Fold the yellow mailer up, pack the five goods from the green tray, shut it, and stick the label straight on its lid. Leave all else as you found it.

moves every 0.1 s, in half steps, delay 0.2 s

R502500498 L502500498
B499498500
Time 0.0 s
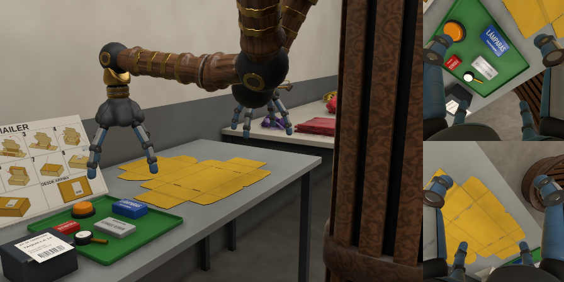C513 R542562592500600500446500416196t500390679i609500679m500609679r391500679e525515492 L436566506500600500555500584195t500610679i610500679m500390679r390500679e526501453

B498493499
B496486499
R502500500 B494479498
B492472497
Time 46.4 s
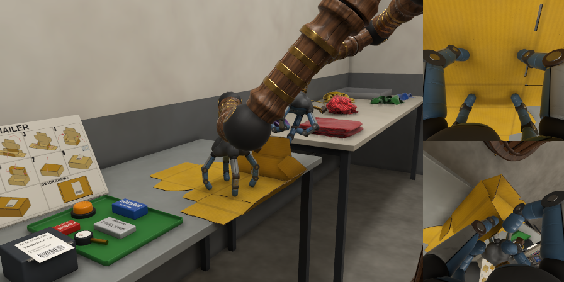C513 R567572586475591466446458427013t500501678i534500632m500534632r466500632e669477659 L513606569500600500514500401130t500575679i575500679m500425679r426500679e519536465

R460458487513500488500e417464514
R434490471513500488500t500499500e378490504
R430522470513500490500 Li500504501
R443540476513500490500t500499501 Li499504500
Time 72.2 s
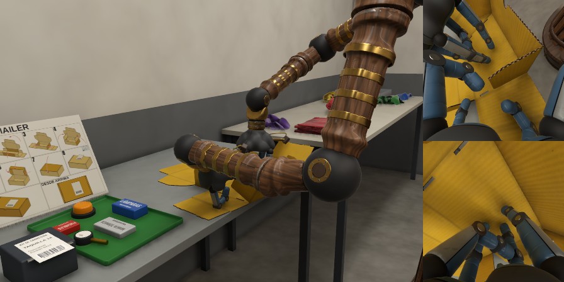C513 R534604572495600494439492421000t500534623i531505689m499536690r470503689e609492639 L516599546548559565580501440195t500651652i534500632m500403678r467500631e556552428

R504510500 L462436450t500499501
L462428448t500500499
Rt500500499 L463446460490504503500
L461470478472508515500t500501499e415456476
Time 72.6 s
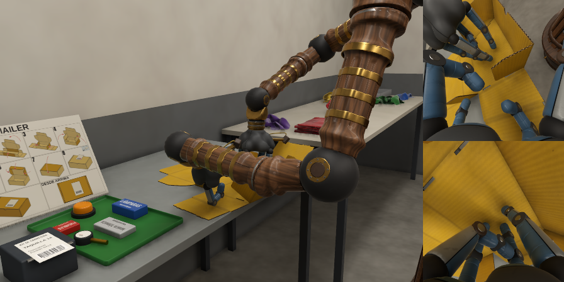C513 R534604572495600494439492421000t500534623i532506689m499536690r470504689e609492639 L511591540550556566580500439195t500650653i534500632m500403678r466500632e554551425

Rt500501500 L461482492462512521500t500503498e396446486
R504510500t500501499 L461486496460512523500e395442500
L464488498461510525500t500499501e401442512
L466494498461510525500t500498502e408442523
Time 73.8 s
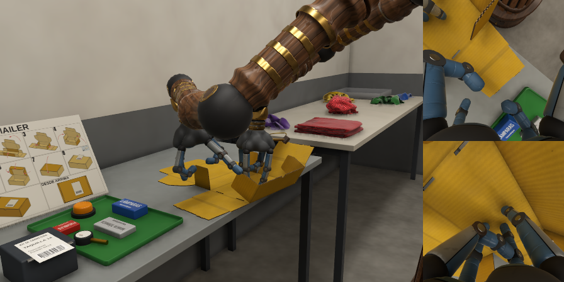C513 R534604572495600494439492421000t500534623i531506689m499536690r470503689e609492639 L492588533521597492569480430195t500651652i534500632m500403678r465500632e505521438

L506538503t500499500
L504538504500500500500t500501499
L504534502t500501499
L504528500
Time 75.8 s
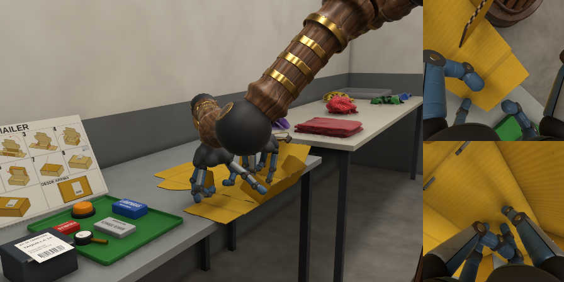C513 R538604569496600494452493413000t500534623i531506689m499536690r469504690e607490640 L505602525517598487578479442195t500651652i534500632m499405679r465500632e514529432

L502500500m504500501
R515496506494506503500 L495480505m504498500e483488510
R532478512489514507500 L482448514m503498498e453456513
R549476521485518510500 L474426519m499498498e427426515
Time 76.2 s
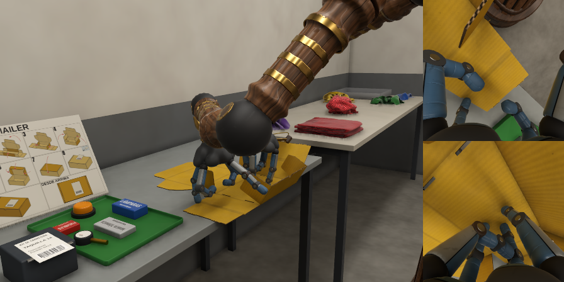C513 R538604569496600494452493413000t500534623i531505689m499536690r470504690e607490640 L505602524517598487579479442195t500651652i534500632m500404680r465500632e514529432

R563494525485520510500t500500499 L472424519m497499499e429422516
R548506515489514507500t500501498 L480446514m497500500e457450513
L491478505e485480508
hold
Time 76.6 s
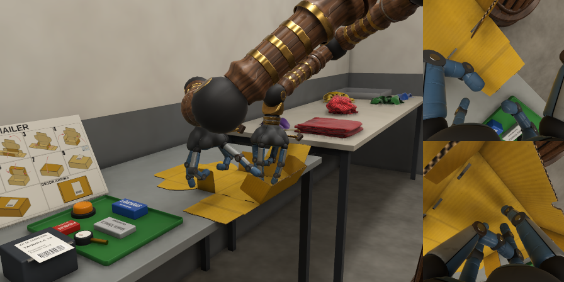C513 R547601573489598485442482421000t500533623i531505689m499536690r468503690e626491648 L499588528517598486578478442195t500651652i534500632m502402679r465500632e502516434

hold
hold
Rt500501500
R502504500t500500499 L496486502e486482504
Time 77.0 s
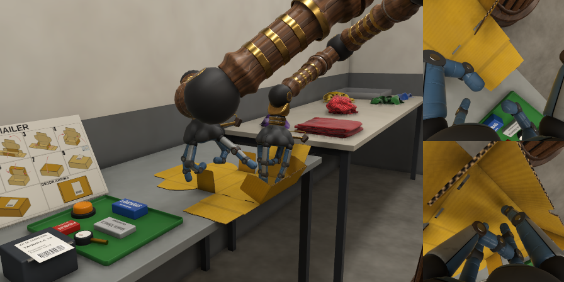C513 R549601573487598483440479422000t500534622i532505689m499536690r468503690e630492649 L498585529518597486578478442195t500651652i534500632m500402679r465500632e500514435

R504514500 L483456510e463448510
R504522502500502500500 L479448512e463448514
R504524502t500501499 L491472509e483476510
R502520500 L500494502
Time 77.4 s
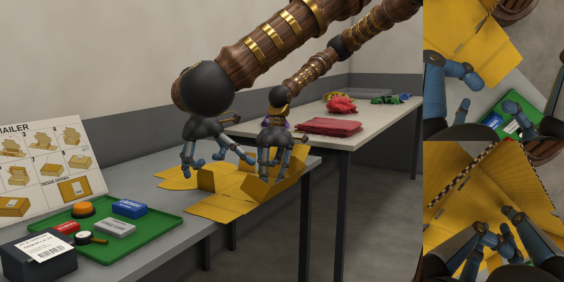C513 R549602574487598484440479422000t500533623i532505689m499536690r468503690e630493649 L496580530517598486578478442195t500651652i534500632m500403679r465500632e496508436

hold
Rt500501500
Rt500501499
L500500500
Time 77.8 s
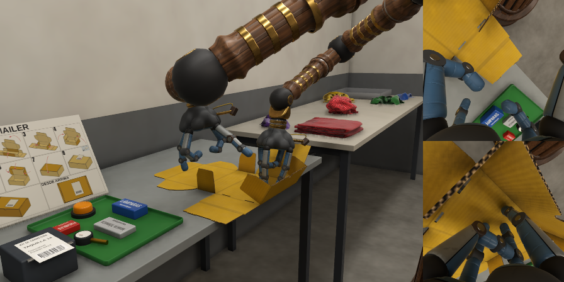C513 R549604574486598484440479423000t500534623i531506689m499536690r469504690e631494648 L495577531518597486578478442195t500651652i534500632m500403679r465500632e494505437

hold
hold
L500498498
hold
hold
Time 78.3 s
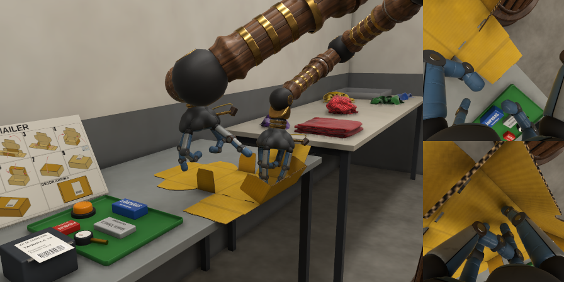C513 R549604574486598484440479423000t500534623i531506689m499536690r469504690e631494648 L495577531518597486578478442195t500651652i534500632m500403679r465500632e494505437

hold
L501506512510490485500
L503512522519480472500
L503516524522476467500
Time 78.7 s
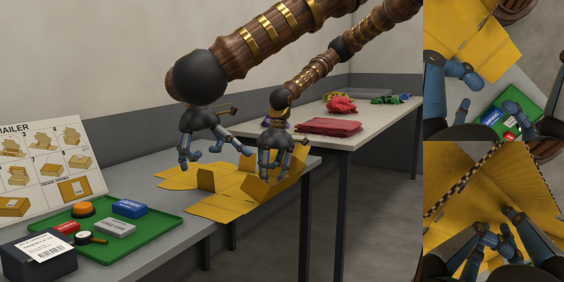C513 R549604574486598484440479423000t500534623i531506689m499536690r469504690e631494648 L495576531518597486578478442195t500651652i534500632m500403679r465500632e494505437

L503516524522476467500
L503514522522476467500
L501514522522476467500
L500516520522476467500e534540496
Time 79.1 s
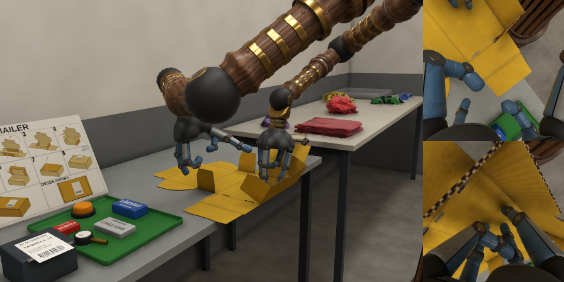C513 R549604574486598484440479423000t500534622i531506689m499536690r469504690e631494648 L496579537541591506581467451195t500651652i534500632m500403679r465500632e501515434

L500516520522476467500
R504520496504500504500 L498518518522476467500
R505518495507500509500 L498520514522476467500
R505520495509500511500 L499520512522476467500
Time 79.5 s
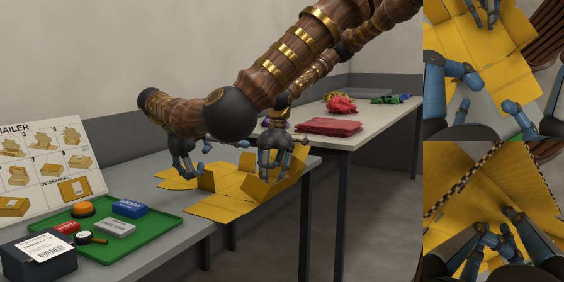C513 R549604574486598484440479423000t500534623i531506689m499536690r469504690e631494648 L497582542560575529578453459195t500651652i534500632m500403679r465500632e509524433

R505518495510500513500t500500499 L497522510521478469500
R504520496512500513500t500500501 L499526508516482478500
R502518498512500513500t500500499 L503528508510488485500
R502520498512500513500 L505528507505494493500
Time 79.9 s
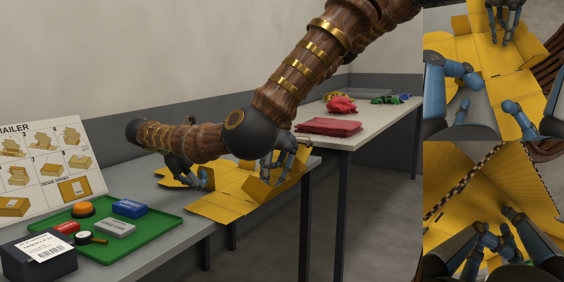C513 R550604573479597489442478422000t500534622i530506689m499536690r467504690e634496648 L496585546569551552571440464195t500651652i534500632m500403679r465500632e518533435

R502520498509500511500 L507528507e503504508
R500518500507502507500 L504518504e498500502
Le498500500
hold
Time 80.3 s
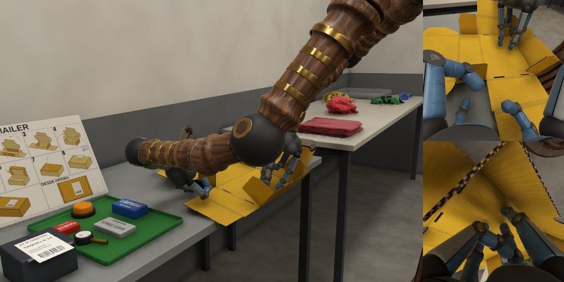C513 R551604573470595496444479420000t500533623i529506688m499536690r467503690e637500647 L497591548569543558569437465195t500651652i534500632m500403679r465500632e521536438

L500502500
L502502504
L514500516
L526500531
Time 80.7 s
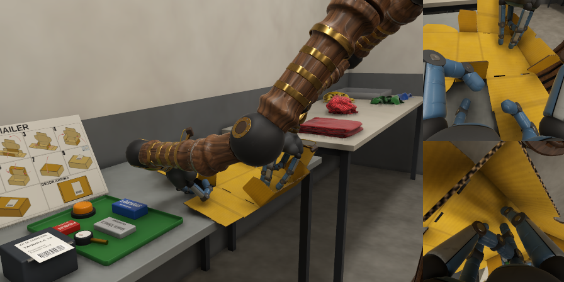C513 R551604573469595497444479420000t500533623i529506688m499535690r467503690e638500647 L497592548569544558569437465195t500651652i534500632m500403679r465500632e521536438

L530502537
L530502537
L531502539e506504513
R496518502 L528500535e503502512
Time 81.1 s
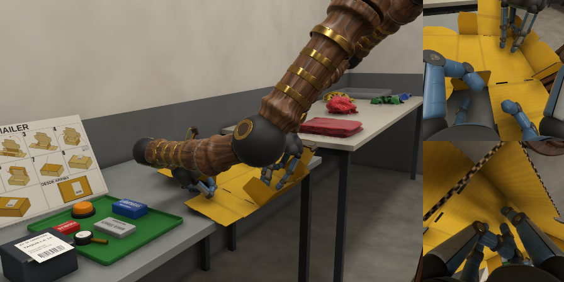C513 R551604573469595497444479420000t500533622i529506688m499535690r467503690e638500647 L501592554569544558569437465195t500651652i534500632m500403679r465500632e523538440

R496518502498500496500 L516500520e503504508
R495518505495500493500 L507502505e502504502
R493518505493500491500 Le502500500
R493516505493500489500
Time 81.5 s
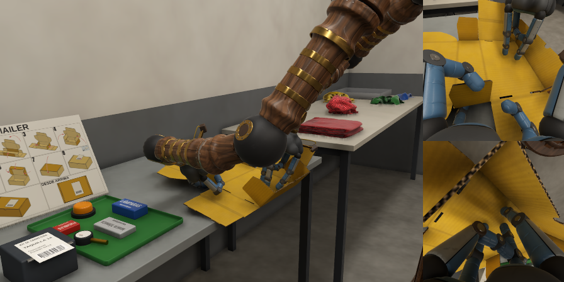C513 R551604573471596495444479420000t500533623i528506688m499535690r466503691e637500647 L507592561569544558569437465195t500651652i534500632m500403679r465500632e523539443

R496512502 Lm501502500
R496504500500502496500 Lm502504501
R490488499501502492500e466484498 Lm503505501
R477474497503500488500 Lm503505501
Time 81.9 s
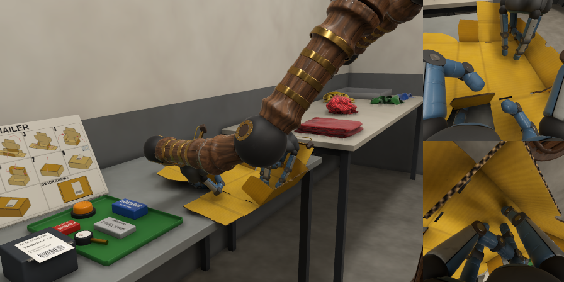C513 R550604574477597491442479421000t500534622i531506689m499535690r469503690e634496648 L507592561569544558569437465195t500651652i534500632m499402679r465500632e524539443

R463474494502500484500t500501499
R455488493502500484500 Lm500501500
R469496496503500490500 Lm499498500
Lm497495499
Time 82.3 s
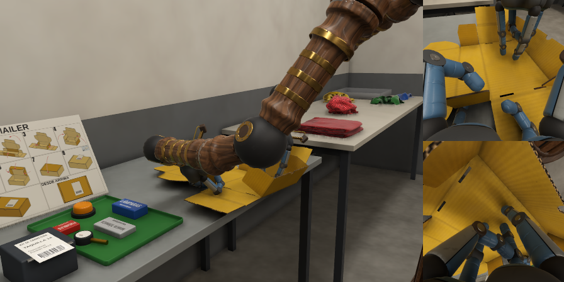C513 R545600573485599492440485421000t500533623i532505689m499535690r468503690e624492647 L507592561569544558569437465195t500651652i534500632m502406679r465500632e524539443

Lm497493499
R502500500t500501500 Lm498493498
Lm500496499
Rt500501499 Lm501499499
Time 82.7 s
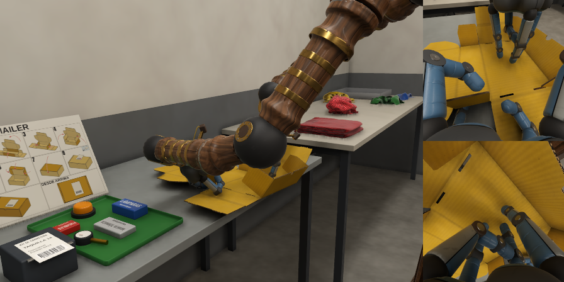C513 R542599573490599494439489421000t500534622i532505689m499535690r468503690e618491645 L507592561569544558569437465195t500651652i534500632m499401679r465500632e524539443

R490508497502500496500 Lm503501500
R473516497503500490500 L502502500m503504500
R475522497501500490500 L502502500m504506501
R490524497 Lm503508501
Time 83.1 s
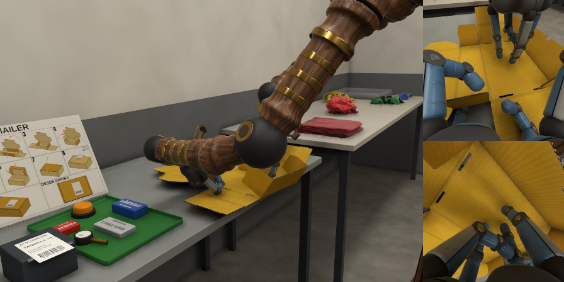C513 R540600573491599494439490421000t500534623i532505689m499536690r468503690e616491644 L507592561569544558569437465195t500651652i534500632m499400678r465500632e524539443

R500526498t500500501 Lm502509502
R504530500t500500499 Lm501510503
R506528499 Lm501509503
R504526500
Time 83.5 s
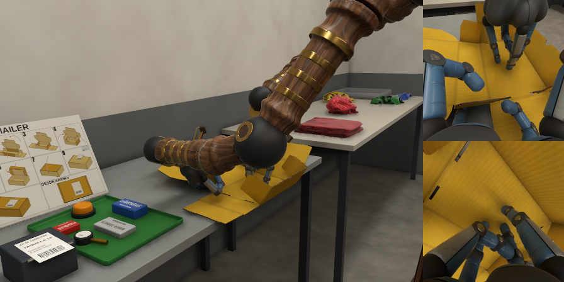C513 R537603572495600495439493421000t500534623i532505689m499536690r472500689e611493640 L507593561569544558569437465195t500651652i534500632m500402678r465500632e524539443

R504526500500500500500 Lm502508503
hold
hold
Rt500501501 L506494497505502505500m502507501
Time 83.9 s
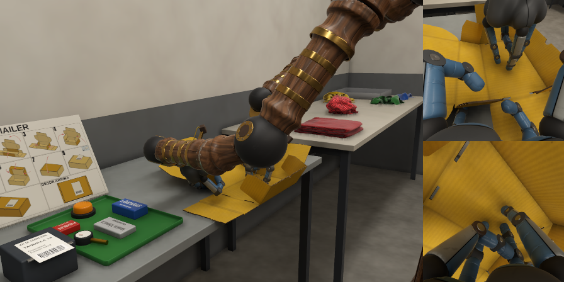C513 R537604572496600495439493421000t500534622i531505689m499535690r472500689e611493640 L507593561569544558569437466195t500651652i534500632m500403679r465500632e524539443

Rt500501500 L509486493507506511500m502505500
L515482486510510521500m503503500
L516486478513514527500m505504500
L519496474514516531500m508505500
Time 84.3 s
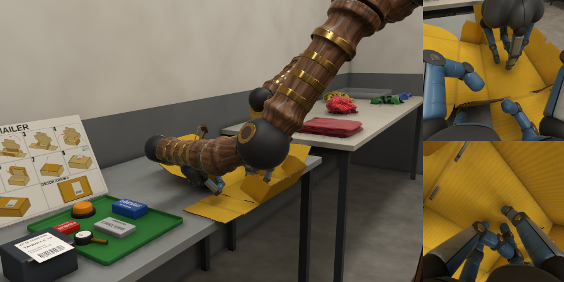C513 R537604572496600495439493421000t500534623i531505689m499536690r472500689e611493640 L508592560568545558571440463195t500651652i534500632m498402679r465500632e525540441

L523504469514516531500m510506500
L526508467514516531500m510508501e528510463
L527512469514518533500m507511502
L527516473512516531500m503513503
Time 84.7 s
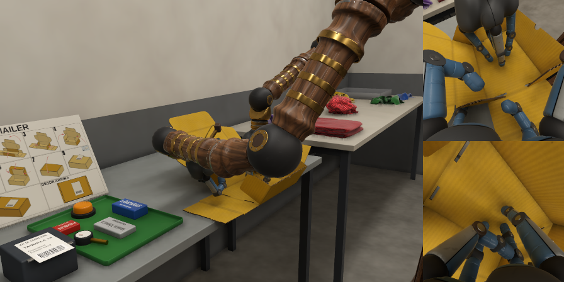C513 R537604573496600494439493421000t500534622i531505689m499536690r472500689e611493640 L512591555564553556577460450195t500651652i534500632m501400678r465500632e531542434

L526520479509510529500m498513503
L525522487507506525500m493512503
L521520491507504521500m490512503
L515520492508502517500m490512503
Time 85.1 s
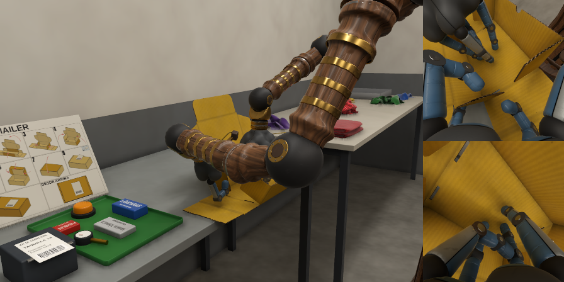C513 R537604572496600495439493421000t500534623i531505689m499536690r472500689e611493640 L516595549555562555579484440195t500651652i534500632m506400678r465500632e539545426

L511520495509502509500m490512503
R504526498 L508516497512502499500m493513503
L504512498511500491500m497514503
L504510498511500487500m503514503
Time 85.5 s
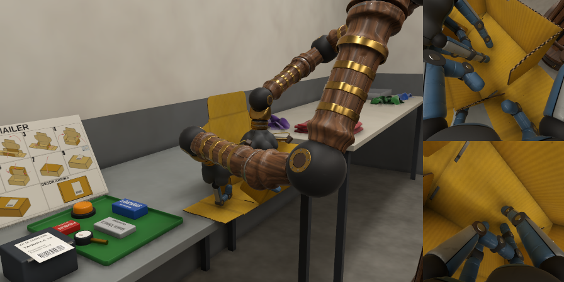C513 R537604573495600494439493421000t500534623i531506689m499536690r472500689e611493640 L519598548547565560579500438195t500651652i534500632m496400678r465500632e548548422

L504510498511500487500m508514502
L504514500511500489500m510512502
L506514499m510510501
Lm510509501
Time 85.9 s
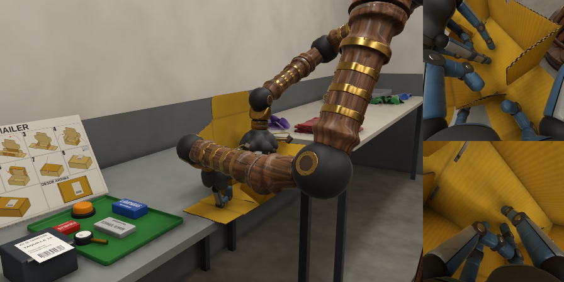C513 R537604572496600495439493421000t500534623i531505689m499536690r471500689e611493640 L519598548550559564579501438195t500651652i534500632m496403679r467500631e550548423

Lm510508500
Lt500494506m507507500
Lt500479517m503507500
Lt500475519m499507501
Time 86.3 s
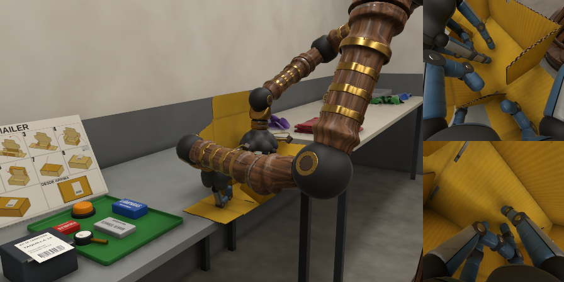C513 R537604572496600495439493421000t500534623i531505689m499536690r471500689e611493640 L519598548549559564579501439195t500651652i534500632m503403679r467500631e550548423

Lt500477515m495508502
Lt500475513m492508503
Lt500476510m490509503
Lt500479507m490510503
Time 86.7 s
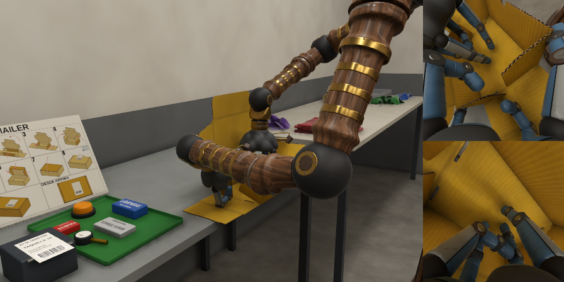C513 R537604572496600495439493421000t500534623i531505689m499536690r471500690e611493640 L519598547550559564578501438195t500627671i534500632m503402678r467500631e550548423

Lt500486503m493511502
Lt500493500m498511502
hold
hold
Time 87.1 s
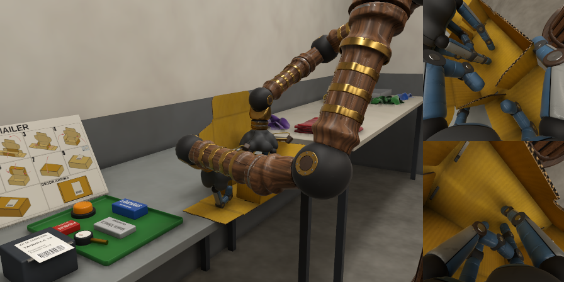C513 R537604572496600495439493421000t500534623i531505689m499536690r471500690e611493640 L519598547550558564578502437182t500603680i534500632m495402679r467500631e550548423

Lt500488500m508502499
Lt500489500m510501498
Lt500489499m510500498
Lt500487499m509505500
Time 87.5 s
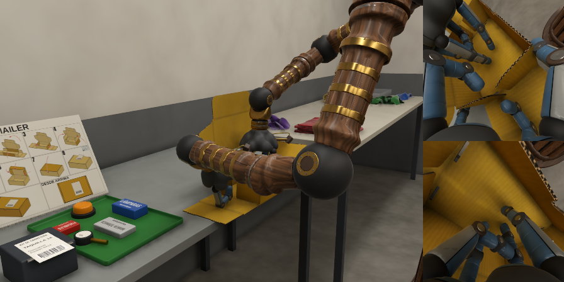C513 R537604572496600495439493421000t500534623i531505689m499536690r471500690e611493640 L519598547550558564578502438179t500600679i534500632m496402679r467500631e550549423

Lt500484499m505510502
Lt500482500m501511503
hold
hold
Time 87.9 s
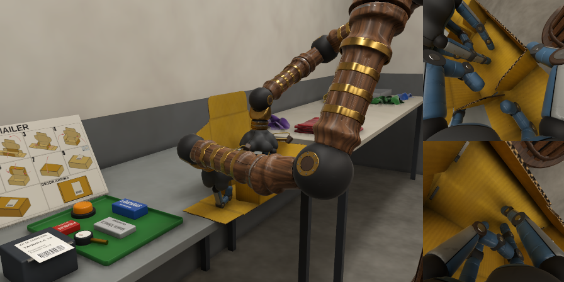C513 R537604572495600495439493421000t500534623i531505689m499536690r471500690e611493640 L519598547549559564578502438175t500593677i534500632m504398676r467498631e550549422

hold
hold
R511484505e507484511
R519440510e517460528
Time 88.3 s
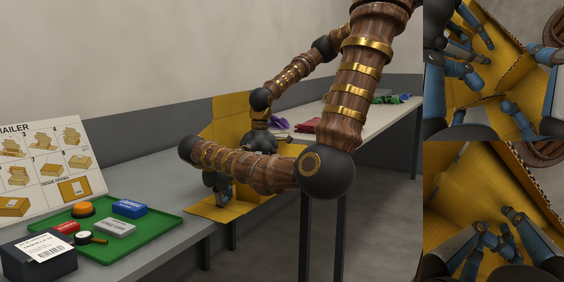C513 R537604572495600495439493421000t500534623i530505689m499536690r471500690e611493640 L520598547549559564578503438172t500592677i534500632m503399677r467498631e551549422

R520408516496500502500e531448539
R525404521493500505500e549446545
R523424522489500507500
R512464513
